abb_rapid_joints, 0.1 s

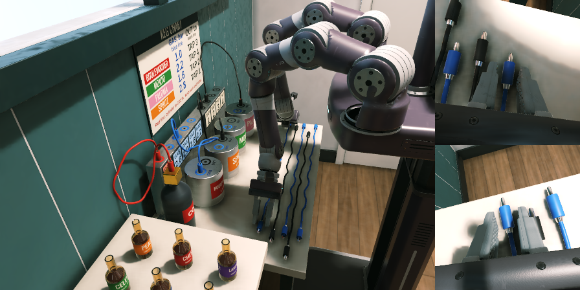R joints 17 76 28 91 -116 47 20, 303 -415 19, -6 -67 -74, -100 8 0, 29. L joints -27 76 27 91 -80 37 21, 305 214 20, 1 67 -75, 100 0 1, 28. Torso joints 825. Base. Camera 170 891 740, 30 -79 -54, -95 -31 -7
T_ROB_R: MoveAbsJ [16.6,75.7,28.0,91.0,-115.9,47.3,19.7], vmax, fine, tool0;
T_ROB_R: g_MoveTo 29.2;
T_ROB_L: MoveAbsJ [-26.8,75.7,26.9,91.0,-79.5,37.4,21.4], vmax, fine, tool0;
T_ROB_L: g_MoveTo 28.2;
Set_torso [824.6];
Set_base [0.0,0.0,0.0];

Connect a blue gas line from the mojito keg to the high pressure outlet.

T_ROB_R: MoveAbsJ [16.6,76.1,28.0,90.5,-116.1,47.2,19.7], vmax, fine, tool0;
T_ROB_L: MoveAbsJ [-26.7,76.1,26.9,90.5,-79.7,37.5,21.4], vmax, fine, tool0;
Set_base [0.1,0.0,0.0];
